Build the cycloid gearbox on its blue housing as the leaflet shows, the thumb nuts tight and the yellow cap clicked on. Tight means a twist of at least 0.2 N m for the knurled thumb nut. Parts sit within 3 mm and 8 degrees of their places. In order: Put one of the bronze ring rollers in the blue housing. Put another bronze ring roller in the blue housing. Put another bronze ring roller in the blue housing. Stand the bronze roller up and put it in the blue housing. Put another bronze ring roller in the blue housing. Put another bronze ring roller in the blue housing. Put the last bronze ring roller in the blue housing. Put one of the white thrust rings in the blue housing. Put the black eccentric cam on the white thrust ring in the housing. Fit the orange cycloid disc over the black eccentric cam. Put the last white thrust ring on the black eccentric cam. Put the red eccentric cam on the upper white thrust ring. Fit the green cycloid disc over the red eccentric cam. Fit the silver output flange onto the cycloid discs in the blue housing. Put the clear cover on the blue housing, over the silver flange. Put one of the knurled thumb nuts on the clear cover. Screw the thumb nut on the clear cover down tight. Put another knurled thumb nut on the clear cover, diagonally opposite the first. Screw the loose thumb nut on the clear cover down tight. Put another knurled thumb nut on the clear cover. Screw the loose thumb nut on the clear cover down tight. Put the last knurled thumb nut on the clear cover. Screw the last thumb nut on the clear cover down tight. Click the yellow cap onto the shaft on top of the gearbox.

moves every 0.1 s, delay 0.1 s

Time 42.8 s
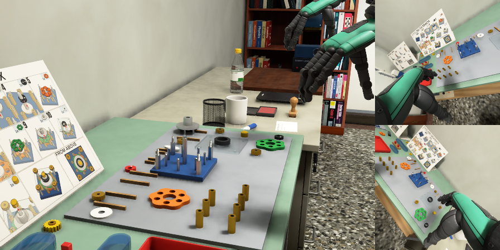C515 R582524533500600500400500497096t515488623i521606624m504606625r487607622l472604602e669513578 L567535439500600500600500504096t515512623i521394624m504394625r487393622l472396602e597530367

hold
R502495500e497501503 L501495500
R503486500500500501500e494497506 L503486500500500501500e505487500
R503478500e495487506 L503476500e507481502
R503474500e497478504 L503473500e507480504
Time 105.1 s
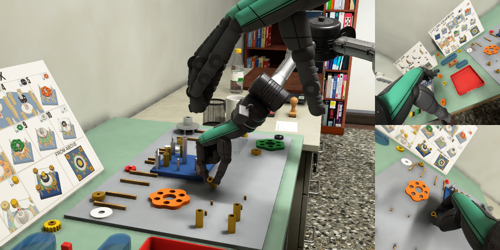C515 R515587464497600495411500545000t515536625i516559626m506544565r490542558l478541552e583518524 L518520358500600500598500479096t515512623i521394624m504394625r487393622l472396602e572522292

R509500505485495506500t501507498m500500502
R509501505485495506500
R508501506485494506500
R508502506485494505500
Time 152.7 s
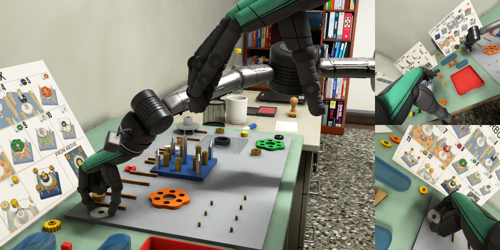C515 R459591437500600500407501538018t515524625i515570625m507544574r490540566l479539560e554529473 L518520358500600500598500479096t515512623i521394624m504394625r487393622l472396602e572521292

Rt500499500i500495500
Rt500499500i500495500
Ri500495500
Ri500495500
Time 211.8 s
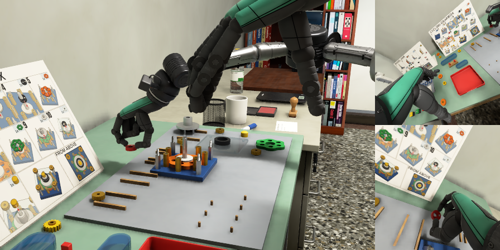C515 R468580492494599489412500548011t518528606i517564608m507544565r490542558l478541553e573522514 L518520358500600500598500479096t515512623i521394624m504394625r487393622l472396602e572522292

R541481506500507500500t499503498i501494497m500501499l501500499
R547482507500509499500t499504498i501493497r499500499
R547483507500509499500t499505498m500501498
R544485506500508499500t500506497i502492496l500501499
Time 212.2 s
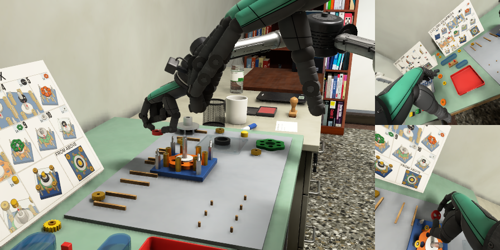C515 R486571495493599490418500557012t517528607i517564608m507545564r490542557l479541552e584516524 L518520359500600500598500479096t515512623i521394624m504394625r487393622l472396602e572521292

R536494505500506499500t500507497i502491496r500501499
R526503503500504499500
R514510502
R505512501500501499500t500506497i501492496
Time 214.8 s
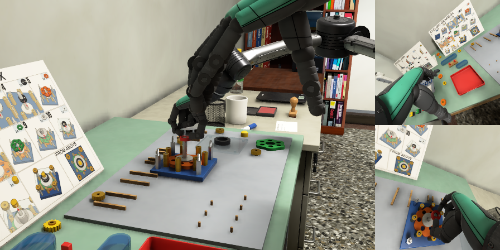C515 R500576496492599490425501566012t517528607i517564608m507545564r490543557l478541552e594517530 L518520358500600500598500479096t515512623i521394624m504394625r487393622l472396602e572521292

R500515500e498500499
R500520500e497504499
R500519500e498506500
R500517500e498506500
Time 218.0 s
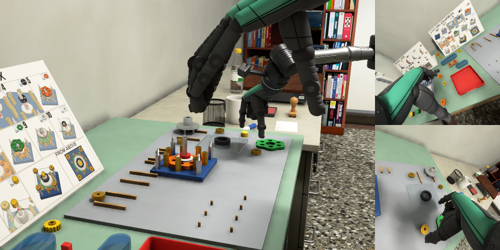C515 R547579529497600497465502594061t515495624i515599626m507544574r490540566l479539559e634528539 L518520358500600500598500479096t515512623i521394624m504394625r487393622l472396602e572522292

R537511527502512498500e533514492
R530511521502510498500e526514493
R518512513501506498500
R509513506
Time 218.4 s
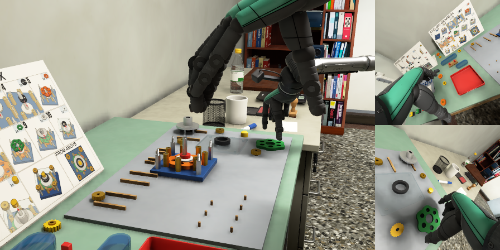C515 R561584539499600499481501598061t515495624i515599626m507544574r490540566l479539559e649534536 L518520358500600500598500479096t515512623i521394624m504394625r487393622l472396602e572522292

R503508502
R501503501500501500500
R500500500
hold
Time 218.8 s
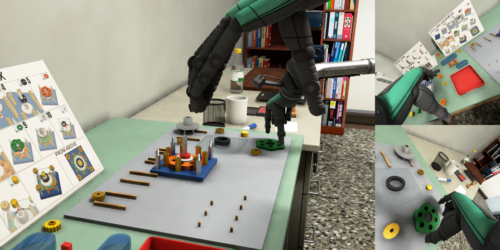C515 R563587540500600499483501598061t515495624i515599626m507544574r490540566l479539559e651535535 L518520358500600500598500479096t515512623i521394624m504394625r487393622l472396602e572522292

hold
Rt500499500i500501500
Rt500497499i500503499
Rt500494499i500505499
Rt501494499i501506499
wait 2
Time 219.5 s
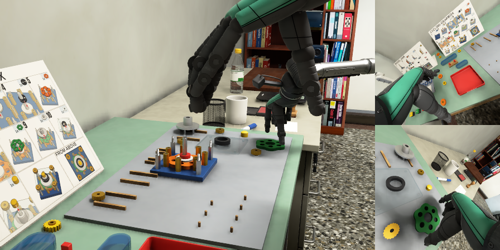C515 R563587540500600499483501598069t515490623i515604624m507544574r490540566l479539559e650535535 L518520358500600500598500479096t515512623i521394624m504394625r487393622l472396602e572522292

Rt500499500i500501500
hold
R500501500t500502501i499497501
R499506499501499500500t500506501
R499511498t500506501i500494501
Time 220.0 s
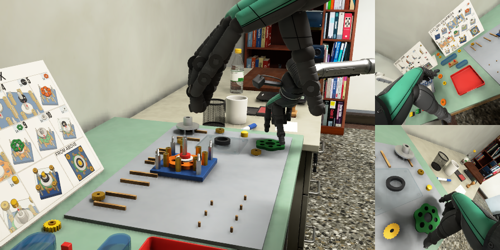C515 R562587540500600499482501598070t515489623i515604624m507544574r490540566l479539559e650535535 L518520358500600500598500479096t515512623i521394624m504394625r487393622l472396602e572522292

R500512498t500505501i500496501
R500510500t500508502i500493502r500500499
R500506500t500501500i500499500r500499500
Rr499500500
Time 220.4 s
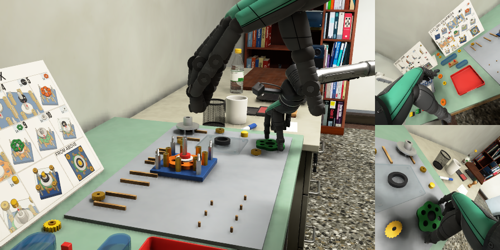C515 R562592539500600500482500598061t515495625i515598626m507544574r490540566l479539559e650534536 L518520358500600500598500479096t515512623i521394624m504394625r487393622l472396602e572522292

Rt500504501i500497501
Rt500514502i500488502m500500497r500501498l500500498
Rt501524502i501478502r501500497
Rt501526501i501476501m500500497l501500497
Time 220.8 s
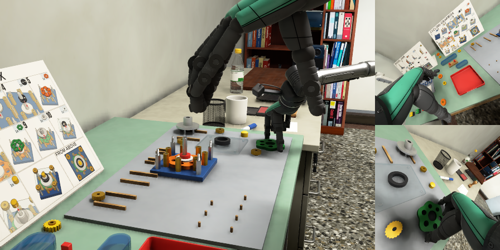C515 R562592539500600500482500598057t515497625i515595627m507544573r489540566l479539559e649534536 L518520358500600500598500479096t515512623i521394624m504394625r487393622l472396602e572522292

Ri501479500m500500497r500500497
Rm500500497r500500497l501501498
Rt501522500m500500497l500500498
Rm500500497r500500497l500500498
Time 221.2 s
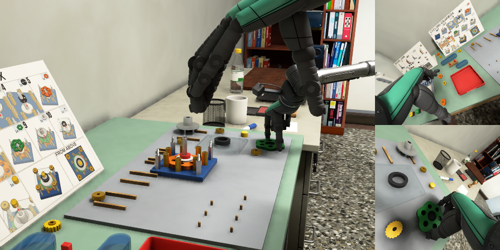C515 R562591539500600500482500598050t515502626i515590627m507544569r490540562l479540556e650534536 L518520358500600500598500479096t515512623i521394624m504394625r487393622l472396602e572522292

R501500500m500500497l500500498
R500492500
R498481499i502479500m500500497r500501497l500501498
R490474492500501500500
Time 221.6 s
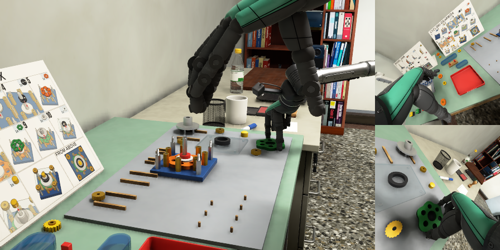C515 R562590539500600500482500598049t515503626i515590627m507544566r490540559l479540554e650534536 L518520358500600500598500479096t515512623i521394624m504394625r487393622l472396602e572522292

R480473484500502500500
R469477477500503500500m500501499r499501499l500501499
R461481472500503500500
R458483469500503500500e439472502
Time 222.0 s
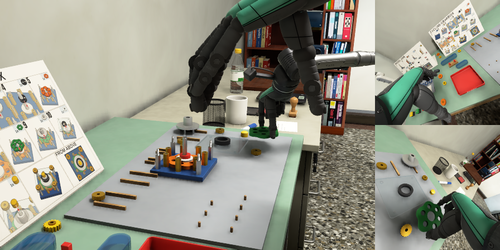C515 R554580533500600500484500599049t515503626i516590627m507544563r490541557l478541552e639530538 L518520358500600500598500479096t515512623i521394624m504394625r487393622l472396602e572522292

R459483468500504500500r500502499
R460482469500504501500
R460484468500503501500
R459483469500503500500
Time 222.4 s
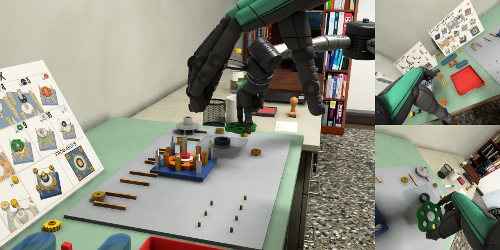C515 R536573521500600500490500599050t515503626i516590627m507545563r490543556l478542551e613519537 L518520358500600500598500479096t515512623i521394624m504394625r487393622l472396602e572521292

R458483469500504500500
R459484469500504501500e453483472
R460484469500503501500e459478468
R463484471500503501500e465474464
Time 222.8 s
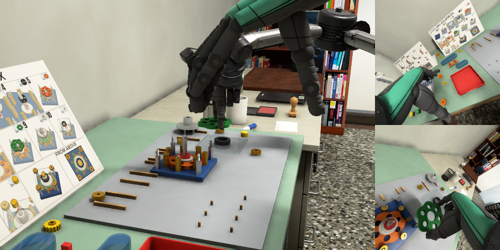C515 R518566508500600500496500600050t515503626i516590627m507545563r490543556l478542551e591512528 L518520359500600500598500479096t515512623i521394624m504394625r487393622l472396602e572522292

R467488474500503501500e470480466
R476505482e478496477
R484520489
R493532496
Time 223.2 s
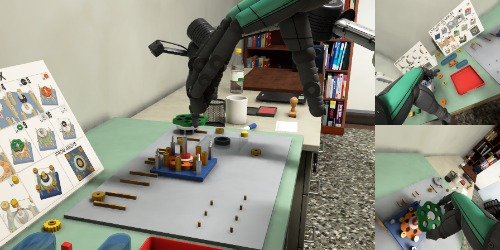C515 R504563497500600500499500600050t515503626i516590627m507545563r490543556l478542551e578505514 L518520358500600500598500479096t515512623i521394624m504394625r487393622l472396602e572522292

R499536499
R501528500
R501518500t502522500i500480500l500500499
R500508500
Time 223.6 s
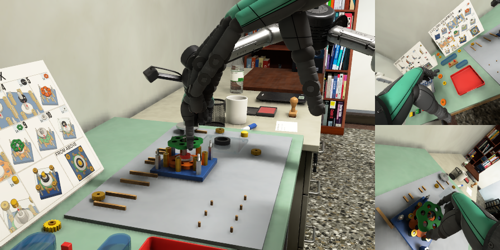C515 R502577496500600500499500600050t515503626i516590627m507545563r490543556l478542551e574510513 L518520359500600500598500479096t515512623i521394624m504394625r487393622l472396602e572521292

hold
hold
R501500500
R501500500500501500500
hold
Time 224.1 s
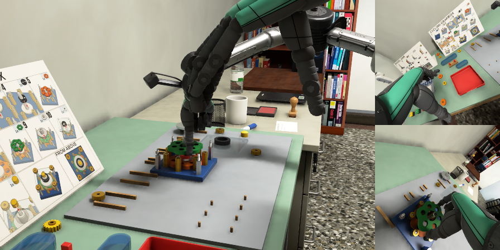C515 R502579496500600500499500600050t516503626i515590627m507545563r490543556l478542551e574511513 L518520358500600500598500479096t515512623i521394624m504394625r487393622l472396602e572521292

hold
hold
R500501501498500502500
R501503501497500503500
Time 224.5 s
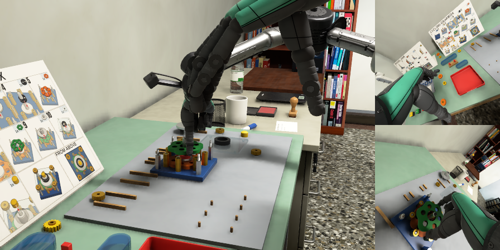C515 R503579496499600500500500600050t516503626i515590627m507545563r490543556l478542551e574511513 L518520358500600500598500479096t515512623i521394624m504394625r487393622l472396602e572521292

R501504501
R500504500
R500505499
R500505499
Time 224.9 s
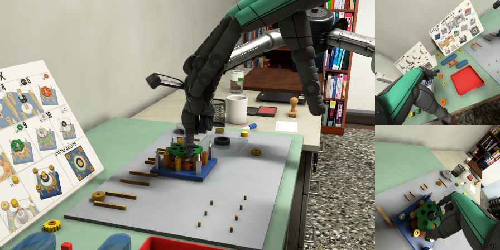C515 R503581496497600498500502600050t516503626i515590627m507545563r490543556l478542551e575512515 L518520358500600500598500479096t515512623i521394624m504394625r487393622l472396602e572521292

R500505500t500522500
R500505501
R501505500
R501504500
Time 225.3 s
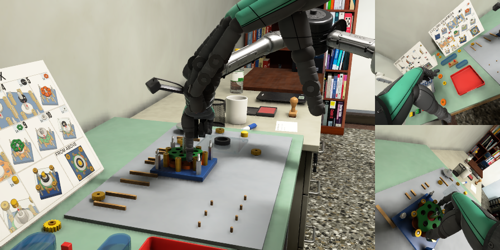C515 R503584496497600498500502600050t515503626i515590627m507545563r490543556l478542551e574513514 L518520358500600500598500479096t515512623i521394624m504394625r487393622l472396602e572521292

hold
R500501500
hold
hold
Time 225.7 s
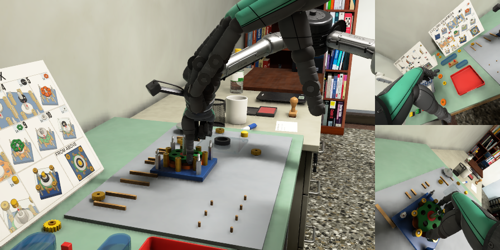C515 R503584496497600498500502600050t515503626i515590627m507545563r490543556l478542551e574514514 L518520358500600500598500479096t515512623i521394624m504394625r487393622l472396602e572521292

R500499500t500516500i502484500
R500498500t500505500i501495500
Rt500499500i500501500
R501498500t500499500
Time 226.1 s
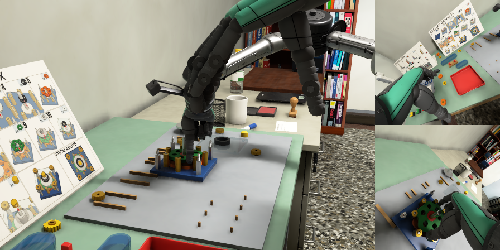C515 R502584496497600498500502600051t515502626i515590627m507545563r490543556l478542551e574514514 L518520358500600500598500479096t515512623i521394624m504394625r487393622l472396602e572521292

R501490500t500499500i499501500
R500478500
R500464500
R501458503500499501500t500497499i501505498m499499511r500497510l501497509
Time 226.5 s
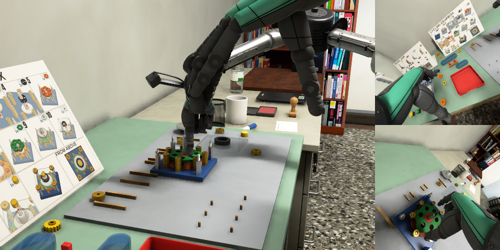C515 R502578496497600498500502600053t515501626i514592627m507545563r490543556l478542551e575512515 L518520359500600500598500479096t515512623i521394624m504394625r487393622l472396602e572521292

R500467514500496500500t500503499i501499499
R500481528501492499500t500507499i501494499r500498509
R499494542501488499500t500509499i500490499m500500503e522498519
R498502551501485500500t500510500i500490500e526503523
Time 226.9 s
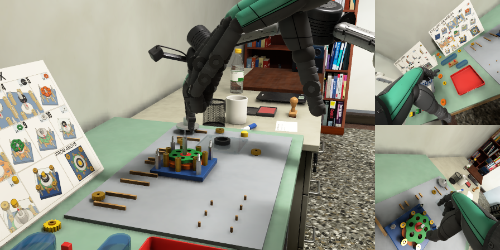C515 R502566504497600498492502600047t515505625i515589626m506544574r490540566l479539559e580507518 L518520358500600500598500479096t515512623i521394624m504394625r487393622l472396602e572521292

R499505555501484500500t500511500i500489500e528508524
R499506555501483499500t500503500i500497500e528509522
R498506556501483499500t500510499i500489499m500500498r500500498l500501498e527510519
R499506556501483500500t500501500i500498500m500500501r500499500l500501500e524510516
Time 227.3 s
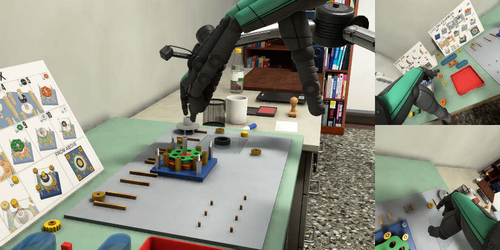C515 R502568527499600498468501595032t515514625i515579626m506543574r490540566l479539559e592510527 L518520359500600500598500479096t515512623i521394624m504394625r487393622l472396602e572522292

R499507556501483500500t500503500m500500501r500500501e522511514
R498505556501483500500t500505499i500495499m500500501r500500501e518510510
R499506555501484500500t500501500i500501500e513510508
R499506552501484500500
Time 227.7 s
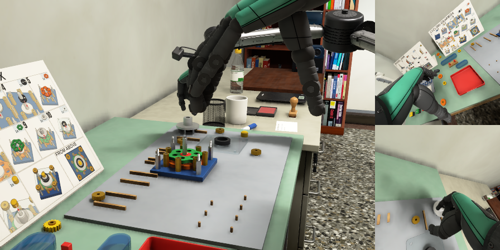C515 R502571551500600499446501584024t515519624i515573625m506543574r490540566l478540559e600514532 L518520358500600500598500479096t515512623i521394624m504394625r487393622l472396602e572522292

R499507545501486500500l500499500
R499508536500489500500
R499511523500494500500
R499512511501497501500
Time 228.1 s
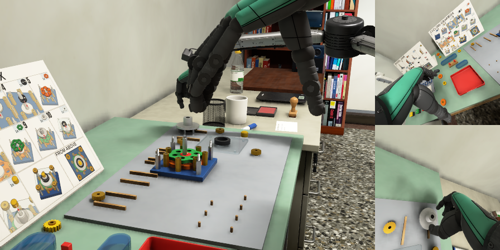C515 R502574569501600499431502573027t515518624i515576626m506543574r490540566l478539559e602518534 L518520359500600500598500479096t515512623i521394624m504394625r487393622l472396602e572522292

R500508503
hold
R500500500500500500500
hold
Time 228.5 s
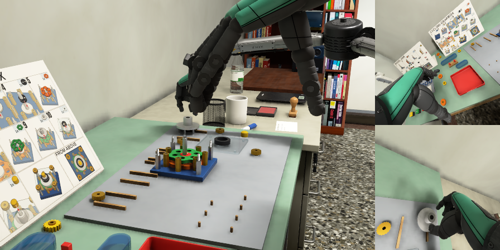C515 R502577570501600500430500571027t515518624i515576626m506543574r490540566l478539559e602519534 L518520358500600500598500479096t515512623i521394624m504394625r487393622l472396602e572522292

hold
hold
Rt500496501i500504501m500500505
Rt500487502i502512502m499505523
Rt500480501i505522500m499528544
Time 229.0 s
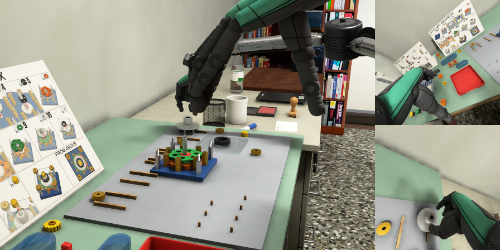C515 R502577570501600500430501571028t515517625i515577626m506543575r490540566l478539559e601519534 L518520358500600500598500479096t515512623i521394624m504394625r487393622l472396602e572522292

Rt500478499i506521499m499552545
Rt500481497i503517497m501552528
Ri504509498m501534509
Rm501519500
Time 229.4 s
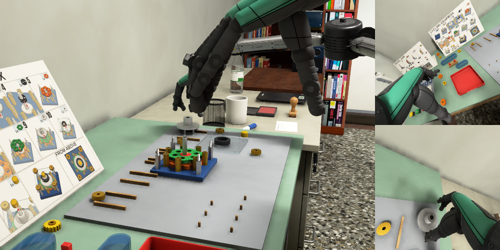C515 R502577570501600500430501571086t515493625i521602625m505587625r490540566l478539559e601519534 L518520358500600500598500479096t515512623i521394624m504394625r487393622l472396602e572522292

hold
hold
hold
R500491496
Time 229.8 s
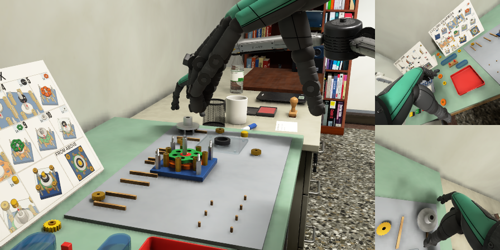C515 R502577570501600500430501571096t515488623i524605624m506606625r490540566l478539559e601519534 L518520358500600500598500479096t515512623i521394624m504394625r487393622l472396602e572522292

R499483490499500499500
R496486477
R494495464498499498500
R492501454497499497500
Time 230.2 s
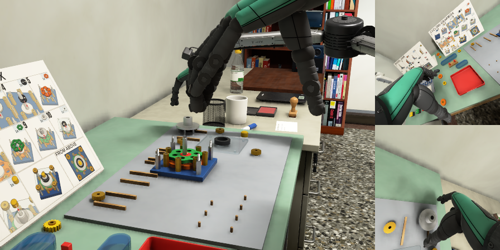C515 R501572565501600499430502571096t515488623i524606624m506606625r490540566l478539559e601517534 L518520359500600500598500479096t515512623i521394624m504394625r487393622l472396602e572522292

R491502449497499497500e490492494
R491503446497499497500e486491492
R491503446497499497500
R491504446496499497500
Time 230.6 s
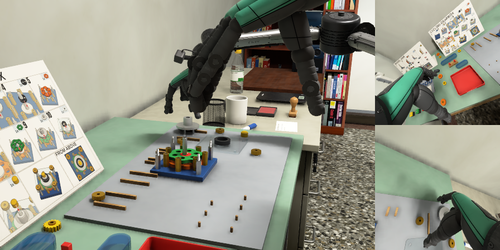C515 R497573545505600495429507570096t515488623i524606624m506606625r490540566l478539559e597515531 L518520359500600500598500479096t515512623i521394624m504394625r487393622l472396602e572522292

R491504447496499497500
R491504448497499497500
R491505449497499497500
R493510458497499497500
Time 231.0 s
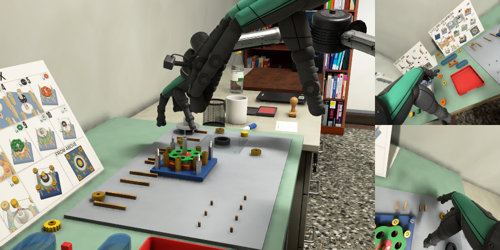C515 R493575522510599491429513569096t515488623i524606624m506606625r490540566l478539559e590513527 L518520359500600500598500479096t515512623i521394624m504394625r487393622l472396602e572522292

R496516470e485500489
R497517484
R499514494499500500500
R500509499
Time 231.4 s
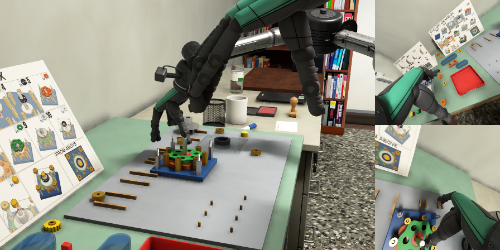C515 R490582508513598488429517568096t515488623i524606624m506606625r490540566l478539559e583514522 L518520358500600500598500479096t515512623i521394624m504394625r487393622l472396602e572522292

hold
hold
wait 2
R500500501
R501502501
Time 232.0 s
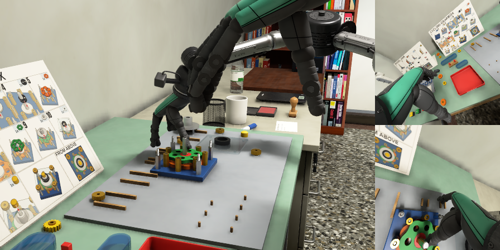C515 R490583508513598487429518568096t515488623i524606624m506606625r490540566l478539559e583515522 L518520358500600500598500479096t515512623i521394624m504394625r487393622l472396602e572522292

R501504501
R500504500
R500503500
R500502500
